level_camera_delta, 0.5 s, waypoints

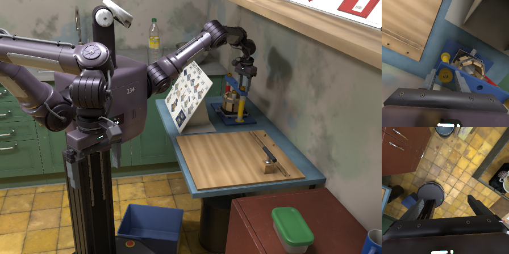R -204 502 718, 0 100 0, -64 0 -77, 110. L 299 640 1709, 0 100 0, -58 0 82, 45. Base. Camera 842, 2 46 89, 100 -5 0

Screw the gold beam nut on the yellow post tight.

R500500500500500500500 L500499500500367500500 B500500500
